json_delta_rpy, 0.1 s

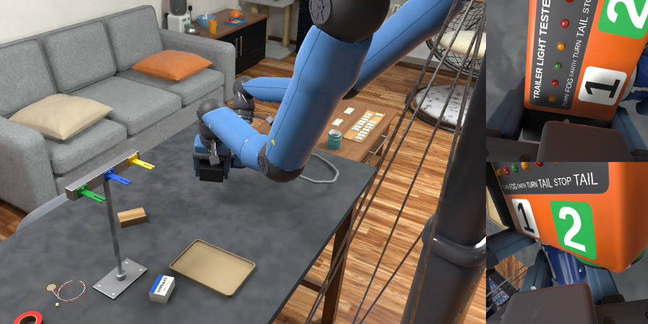R 523 -19 139, -34 45 -83, 56 -61 -56, 37. L 556 59 126, 18 -14 -97, -76 -65 -4, 74. Base. Camera -287 826 860, 58 -62 -52, -72 -69 2

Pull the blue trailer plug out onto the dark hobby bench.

{"right": {"position": {"x": -1.4, "y": -1.3, "z": 0.2}, "rotation": {"roll": -0.1, "pitch": 0.3, "yaw": -0.2}, "grip": 0.00}, "left": {"grip": 0.68}}
